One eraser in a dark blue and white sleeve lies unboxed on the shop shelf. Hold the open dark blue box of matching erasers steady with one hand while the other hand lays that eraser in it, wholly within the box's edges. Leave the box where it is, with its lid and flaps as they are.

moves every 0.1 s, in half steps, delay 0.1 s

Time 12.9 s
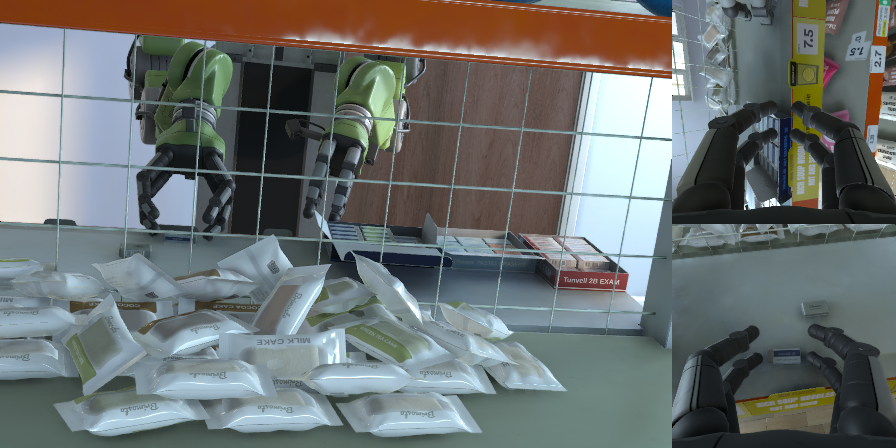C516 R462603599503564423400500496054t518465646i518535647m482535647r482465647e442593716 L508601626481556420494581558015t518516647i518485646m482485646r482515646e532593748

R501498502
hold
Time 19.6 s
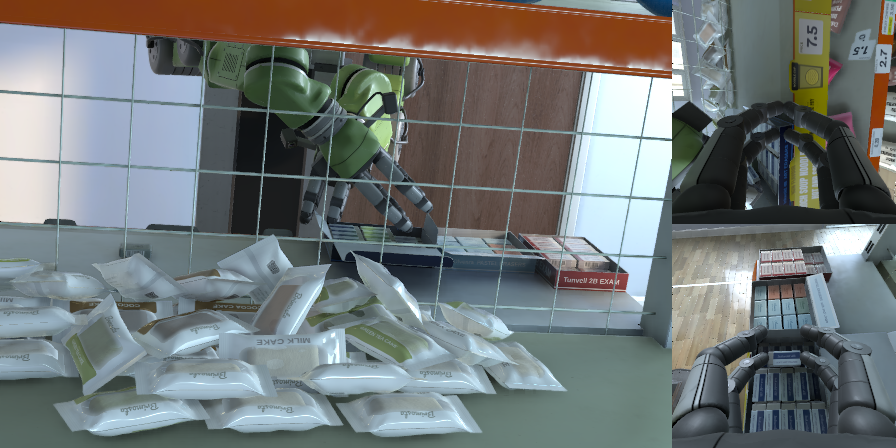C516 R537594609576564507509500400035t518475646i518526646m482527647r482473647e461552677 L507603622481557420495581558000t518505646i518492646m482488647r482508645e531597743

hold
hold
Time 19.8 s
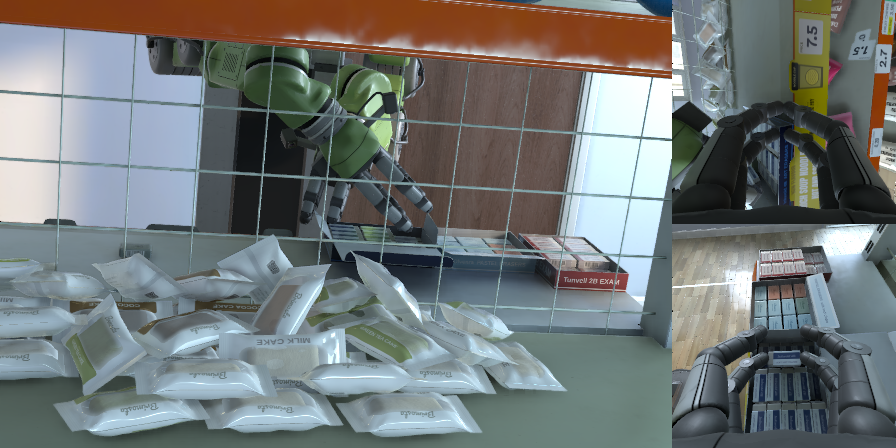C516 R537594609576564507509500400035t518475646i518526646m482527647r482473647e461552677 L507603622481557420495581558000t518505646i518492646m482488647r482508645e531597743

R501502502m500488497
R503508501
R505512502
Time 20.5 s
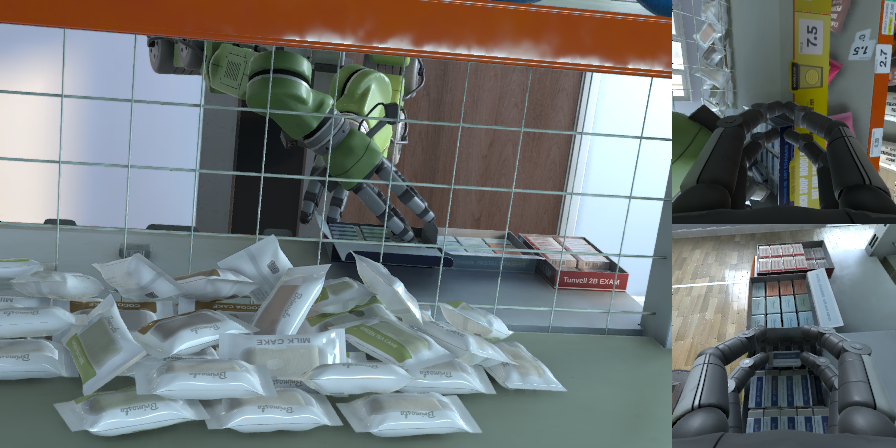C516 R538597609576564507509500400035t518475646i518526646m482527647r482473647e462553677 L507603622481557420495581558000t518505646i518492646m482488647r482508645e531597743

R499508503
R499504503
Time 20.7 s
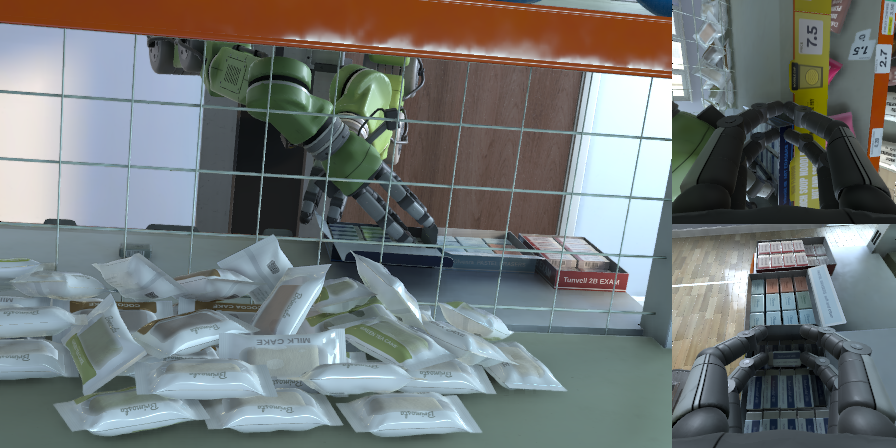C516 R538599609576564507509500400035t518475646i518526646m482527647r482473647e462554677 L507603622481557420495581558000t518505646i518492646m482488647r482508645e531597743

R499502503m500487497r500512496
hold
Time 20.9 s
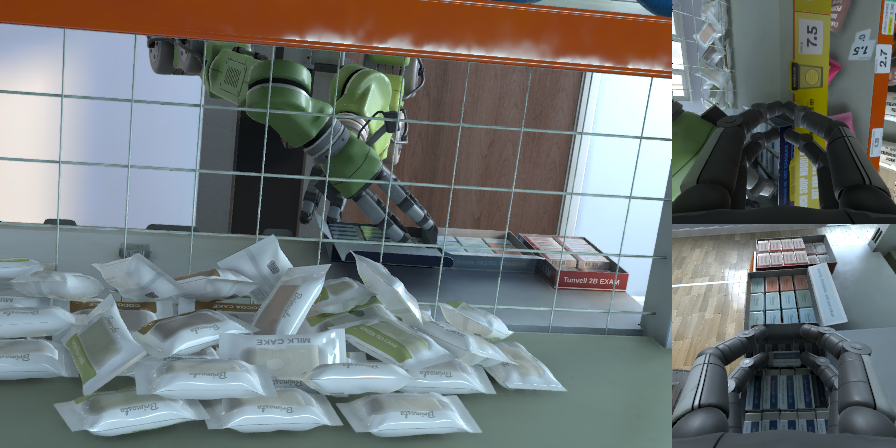C516 R538600609576564507509500400035t518475646i518526646m482527647r482473647e462555677 L507603622481557420495581558000t518505646i518492646m482488647r482508645e531597743

hold
hold
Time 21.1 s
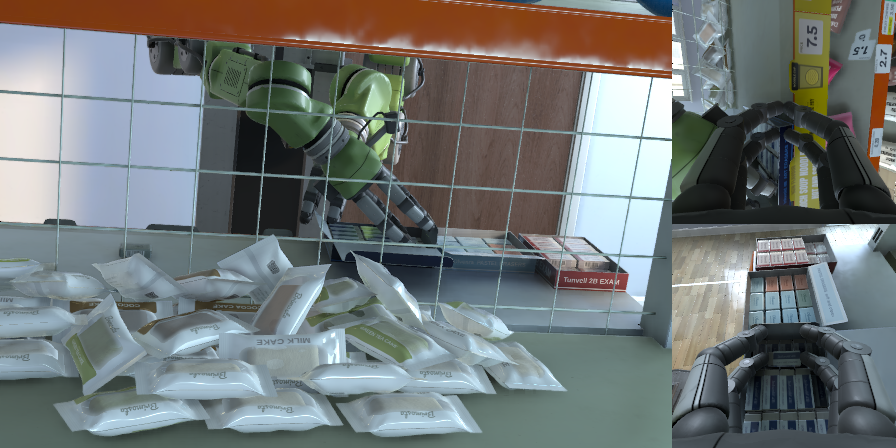C516 R538600609576564507509500400035t518475646i518526646m482527647r482474646e462555677 L507603622481557420495581558000t518505646i518492646m482488647r482508645e531597743

Rr500512497
hold
R497498503
hold
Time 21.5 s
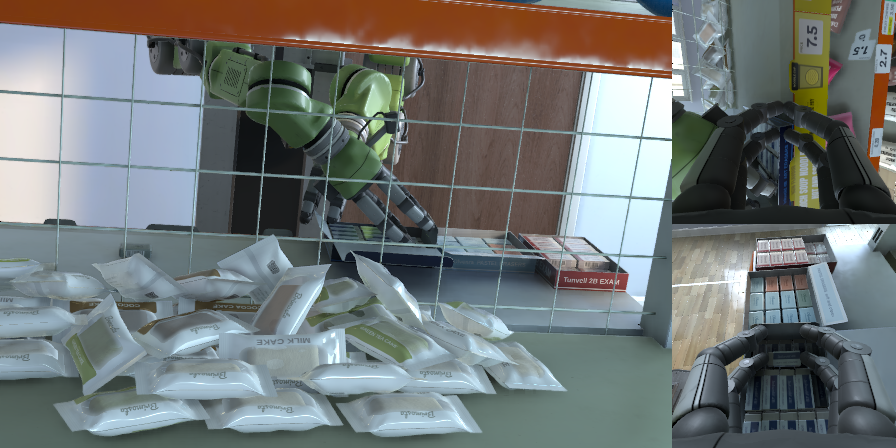C516 R538600609576564507509500400035t518475646i518526646m482527647r482474646e462555677 L507603622481557420495581558000t518505646i518492646m482488647r482508645e531597743

Rm500486497
Rr500513497
hold
Rt500497500i500503500m500489497r500510497
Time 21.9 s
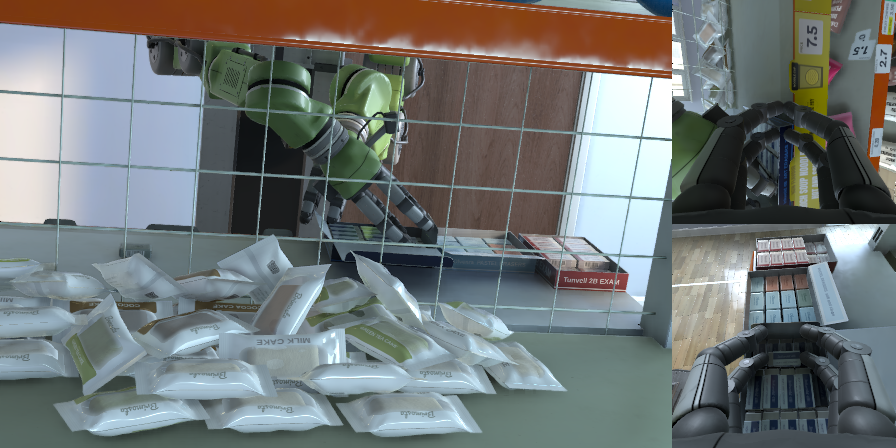C516 R538600609576564507509500400035t518475646i518526646m482526647r482473646e462555677 L507603622481557420495581558000t518505646i518492646m482488647r482508645e531597743

Rt500494500i500506500m500493497r500507497
Ri500505500m500494497r500506498
Rr500505498
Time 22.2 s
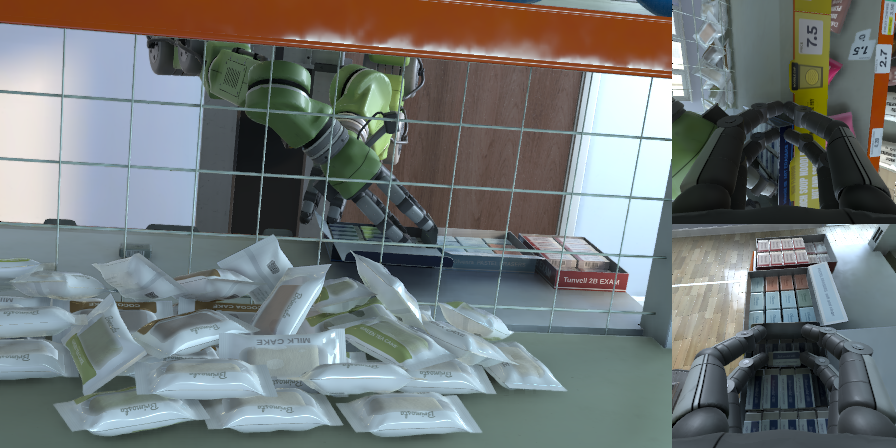C516 R538600609576564507509500400041t518472646i518528646m482527647r482473646e462555677 L507603622481557420495581558000t518505646i518492646m482488647r482508645e531597743

Rm500495498r500504499
Rm500496499r500504499
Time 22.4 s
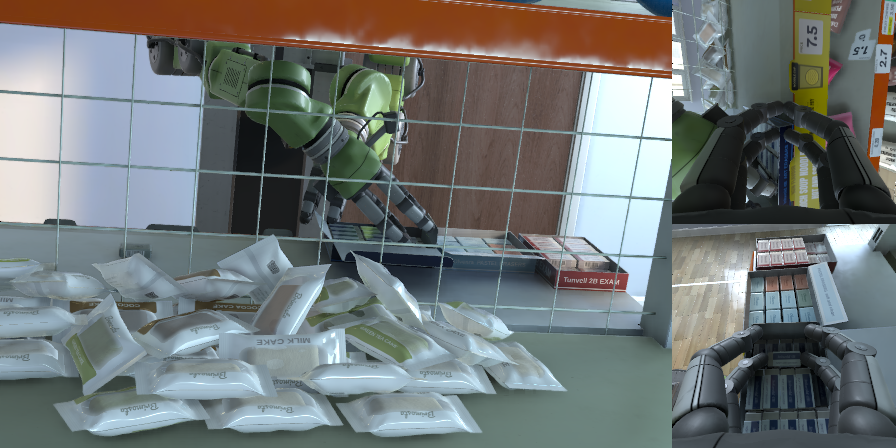C516 R538600609576564507509500400046t518469646i518531646m482527646r482473646e462555677 L507603622481557420495581558000t518505646i518492646m482488647r482508645e531597743

Rm500497499r500503499
Rm500498500
Rm500499500r500502499e499508498
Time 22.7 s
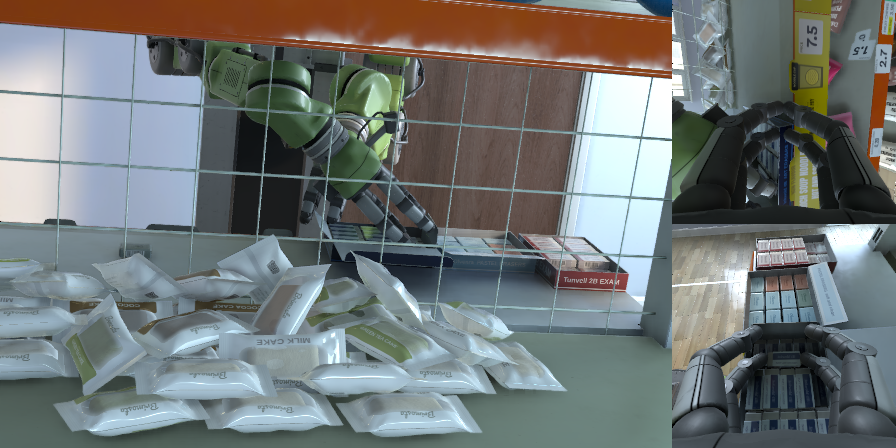C516 R538600609576564507509500400047t518469646i518531646m482527645r482472646e462555677 L507603622481557420495581558000t518505646i518492646m482488647r482508645e531597743

R499496503m500499500r500502500
Rm500501500r500501500
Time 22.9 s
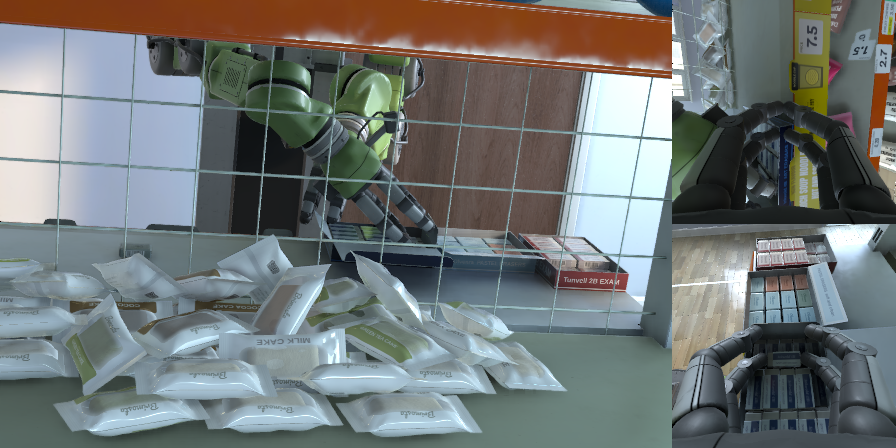C516 R538600609576564507509500400047t518469646i518531646m482527646r482472646e462556677 L507603622481557420495581558000t518505646i518492646m482488647r482508645e531598743

Rr500500501
Rm500501500
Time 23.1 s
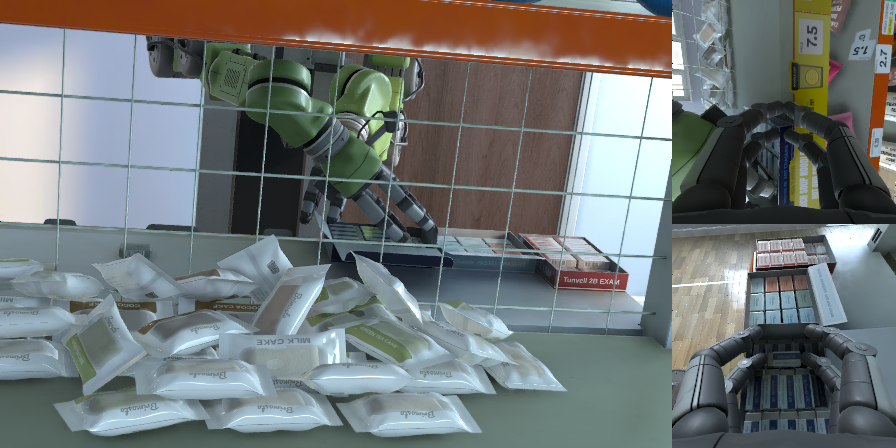C516 R538600609576564507509500400047t518469646i518531646m482528646r482472646e462556677 L507603622481557420495581558000t518505646i518492646m482488647r482508645e531598742

Rm500501500r500499500
Rm500502501r500498500
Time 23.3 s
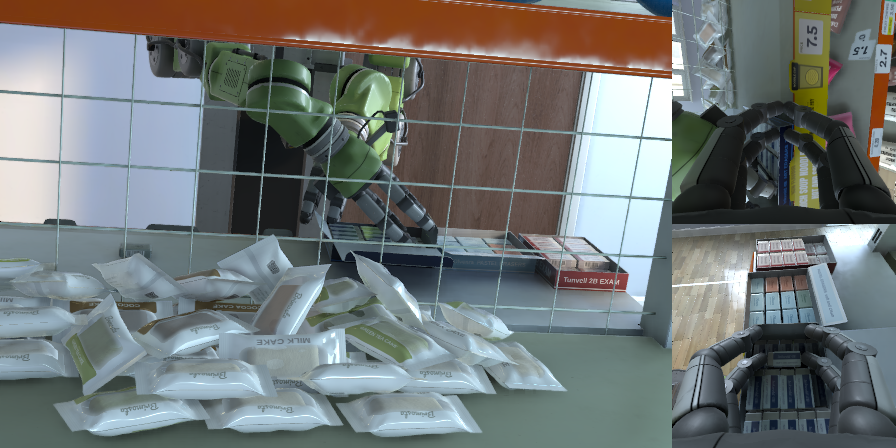C516 R538600609576564507509500400047t518469646i518531646m482529646r482471646e462556677 L507603622481557420495581558000t518505646i518492646m482488647r482508645e531598742

Rm500502501r500497500
hold
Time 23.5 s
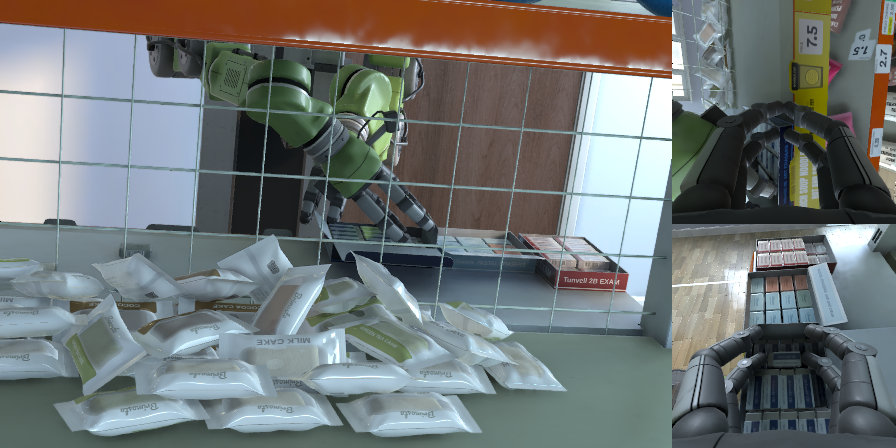C516 R538600609576564507509500400047t518469646i518531646m482529646r482471646e462556677 L507603622481557420495581558000t518505646i518492646m482488647r482508645e531598742

R499496503m500501500
R499494503 Lt500502500i500499499m500503498r500501500
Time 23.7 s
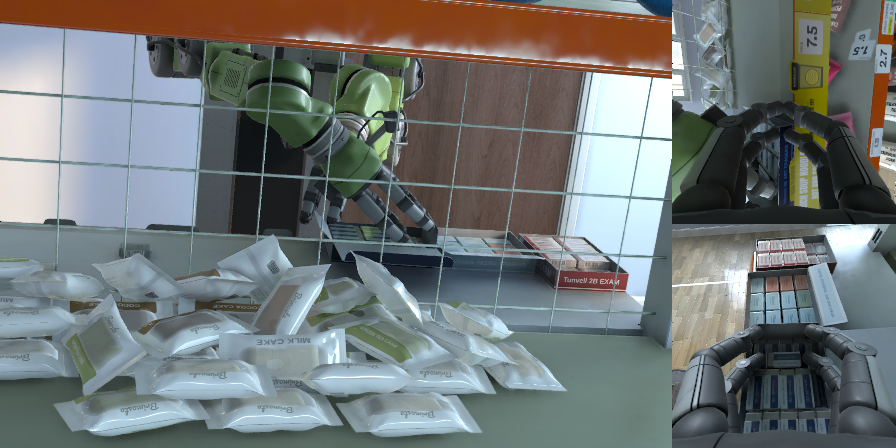C516 R538600609576564507509500400047t518469646i518531646m482531647r482469646e462556677 L507603622481557420495581558000t518505646i518492646m482488647r482508645e531598742

R497490503 Lt500510500i500492500m500497499r500507501
R496484501 Lt500515501i500487501m500493500r500512502
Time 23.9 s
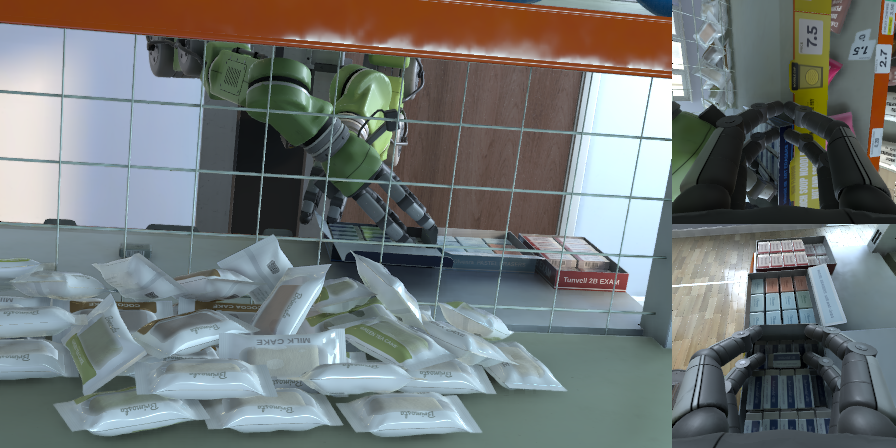C516 R538599609576564507509500400047t518469646i518531646m482531647r482469646e462556677 L507603622481557420495581558000t518507646i518492646m482487647r482508645e531598742

R496476500 Li500488501m500493500r500511501
R493468498
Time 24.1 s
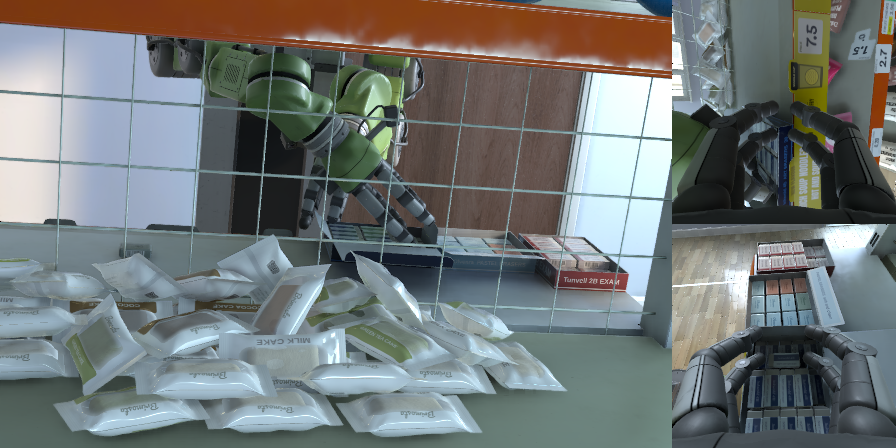C516 R538597609576564507509500400047t518469646i518531646m482531647r482469646e462555677 L507604622481557420495581558017t518517646i518484646m482483646r482515647e531598742

R488462498 Li500497500
R478460494500502500500 L498494507
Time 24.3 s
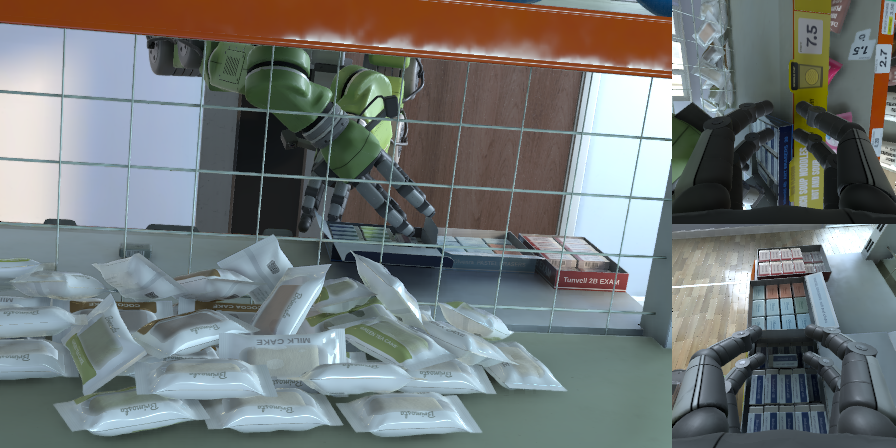C516 R537594609576564507509500400047t518469646i518531646m482531647r482469646e461553677 L507604622481557420495581558025t518521647i518480647m482480646r482519646e531598742

R466460490500504500500 L498490512t500499500i500501500
R457468494499506498500 L497486520
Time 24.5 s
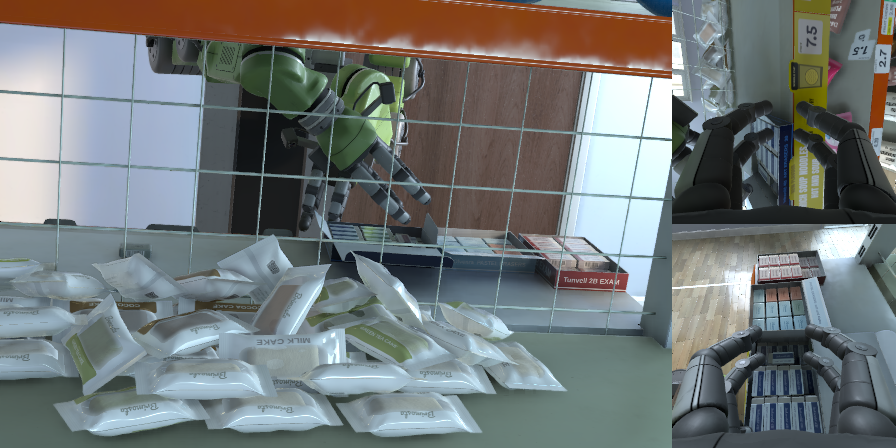C516 R535590608576564507508500400047t518469646i518531646m482531647r482469646e460550676 L507603622481557420495581558026t518521647i518479647m482480646r482520646e531598743

R449474501499508498500 L498480529
R446480511501510497500e482506509 L498476539e503510518
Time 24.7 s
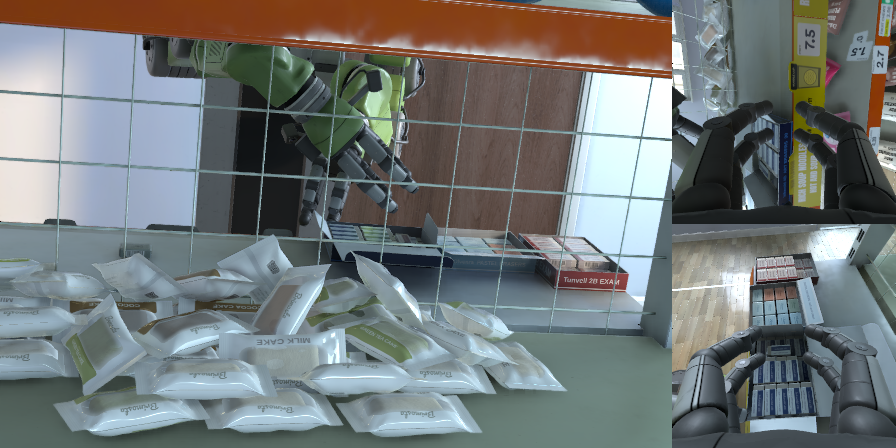C516 R529586606577564504505500400047t518469646i518531646m482531647r482469646e458549677 L507602625481557420495581558024t518520647i518480647m482480646r482520646e531598744

R446482517501510497500 L500472549
R448484521499510498500e481516518 L504470552e505508528
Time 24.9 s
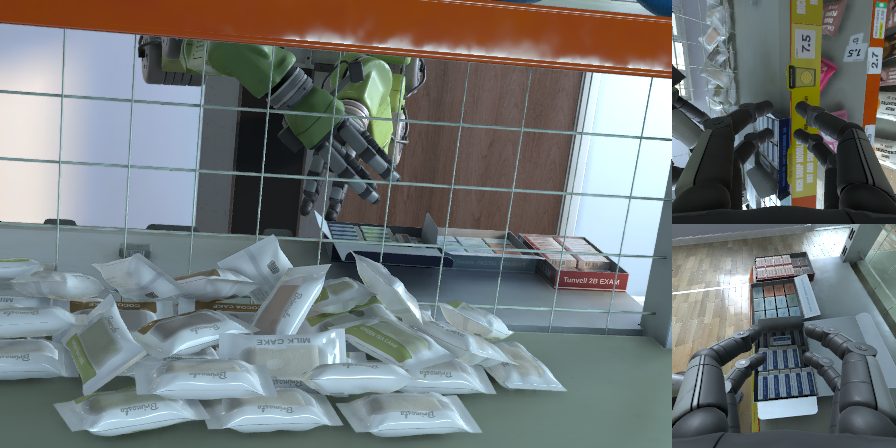C516 R524584607577563501501500400047t518469646i518531646m482531647r482469646e454551680 L507599629481556419495581558024t518520647i518480647m482480646r482520646e532598747

R449486522499508498500e486510514 L504472552e505512524
R456486520499508498500 L504476543e504512516
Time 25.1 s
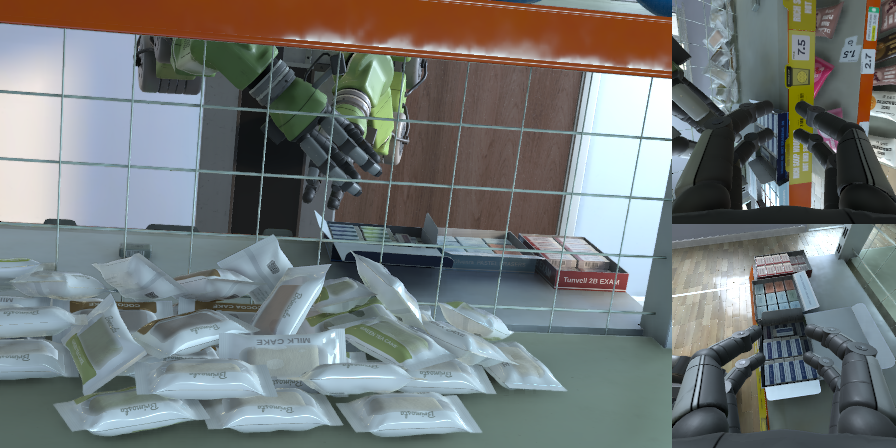C516 R518582609578563498498500400047t518469646i518531646m482531647r482469646e451553684 L508596635481556419495581558024t518520647i518480647m482480646r482520646e532599750

R466492518501510497500e486512514 L505484535e503512512
R477494513501506497500 L503490525e501512504
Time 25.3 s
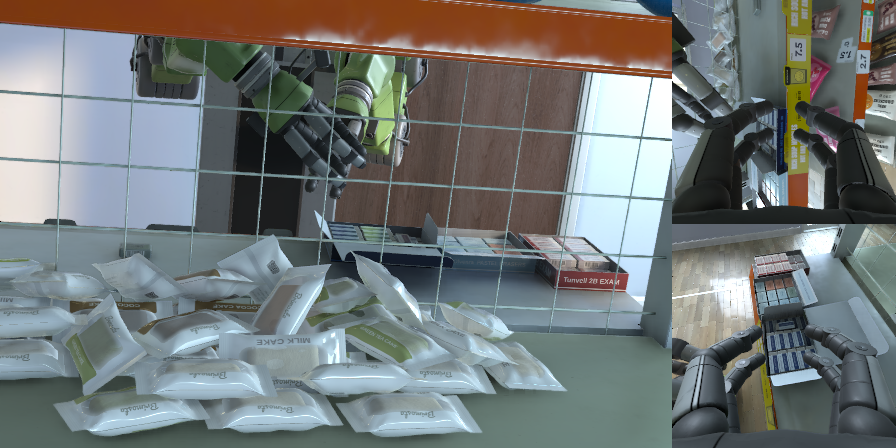C516 R513581611578562495494500400047t518469646i518531646m482531647r482469646e448555688 L508594640481556420495581558024t518520647i518480647m482480646r482520646e533600753

R488494507499504498500 L501492514e500506500
R495498504
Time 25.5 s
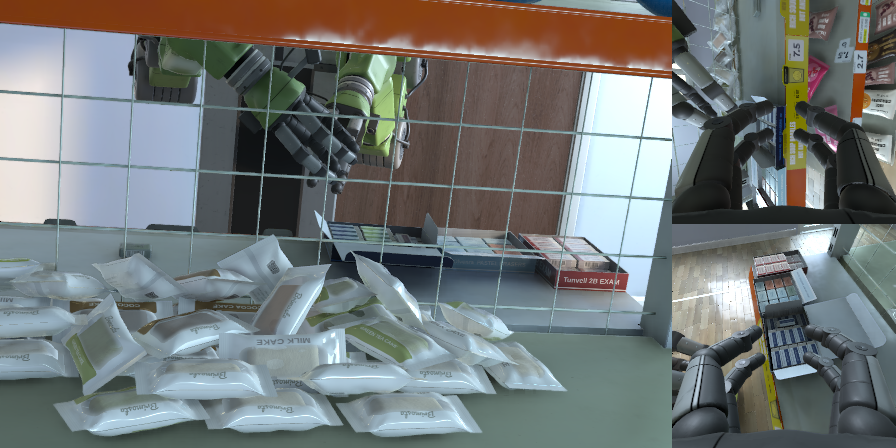C516 R511581612579562494492500400047t518469646i518531646m482531647r482469646e446556690 L509593642481556420495581558024t518520647i518480647m482480646r482520646e533602754

hold
hold
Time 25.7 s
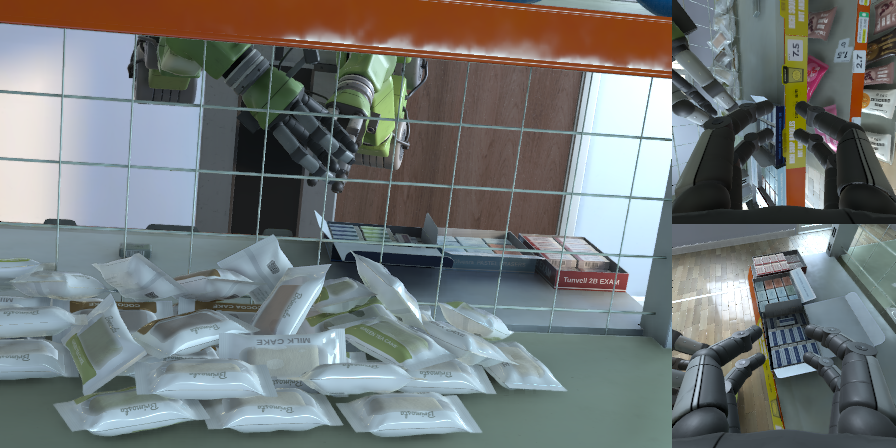C516 R511580612579562493491500400047t518469646i518531646m482531647r482469646e446557691 L509592642481557420495581558024t518520647i518480647m482480646r482520646e533602754

hold
hold
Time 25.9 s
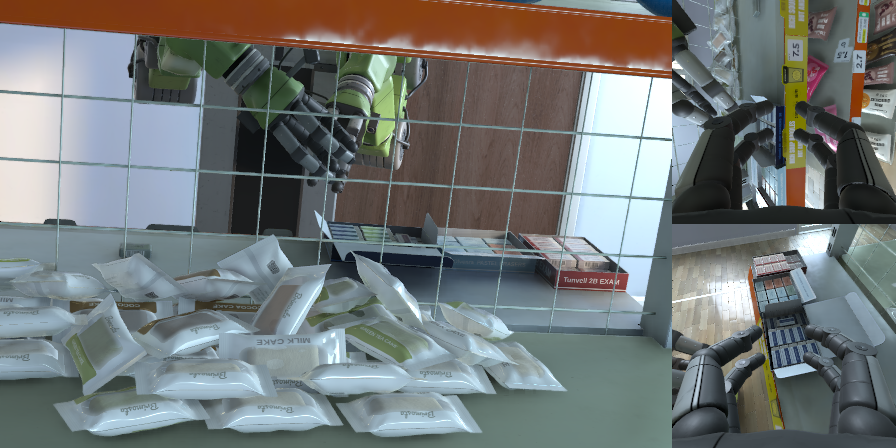C516 R511580612578562493491500400047t518469646i518531646m482531647r482469646e446557691 L509592642481557420495581558024t518520647i518480647m482480646r482520646e533602754

hold
hold
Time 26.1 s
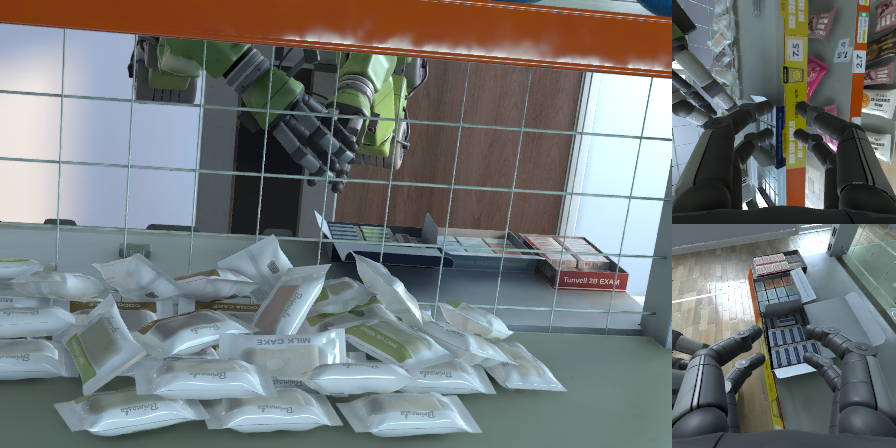C516 R511580612578562493491500400047t518469646i518531646m482531647r482469646e446557691 L509592642481557420495581558024t518520647i518480647m482480646r482520646e533602754

hold
hold
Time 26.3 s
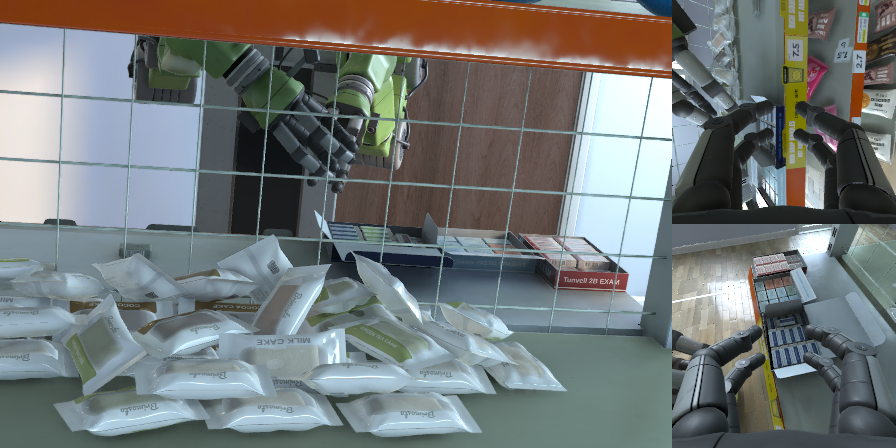C516 R511580612578562493491500400047t518469646i518531646m482531647r482469646e446557691 L509592642481557420495581558024t518520647i518480647m482480646r482520646e533602754

hold
hold
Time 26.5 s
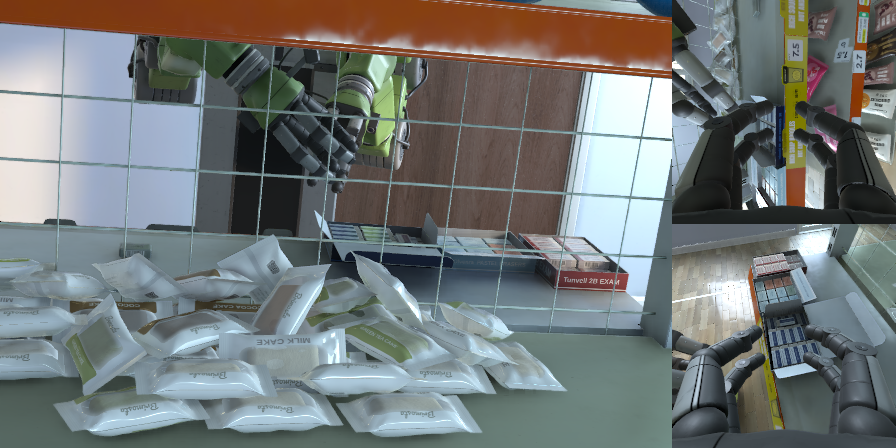C516 R511580612578562493491500400047t518469646i518531646m482531647r482469646e446557691 L509592642481557420495581558024t518520647i518480647m482480646r482520646e533602754

done
